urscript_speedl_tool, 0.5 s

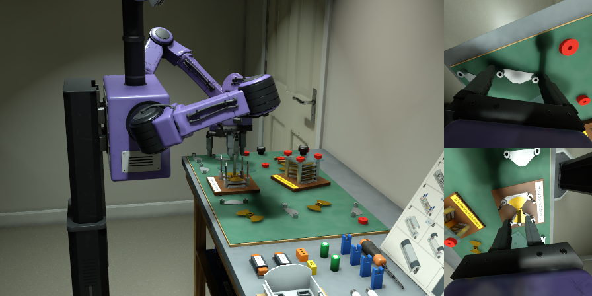R 53 539 1669, 1 100 0, -98 1 -19, 30. L 13 644 1959, 0 100 0, 96 0 -30, 94. Base. Camera 673, 0 30 95, 100 -2 0

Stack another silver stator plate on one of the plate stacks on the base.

speedl(in_tool([0.126, -0.163, 0.001, -0.01, 0.00, 0.98]), a=5) # right
rq_move(65) # right
speedl(in_tool([-0.001, 0.001, 0.001, 0.00, 0.00, 0.00]), a=5) # left
rq_move(69) # left
set_base([0.000, 0.000, 0.000])
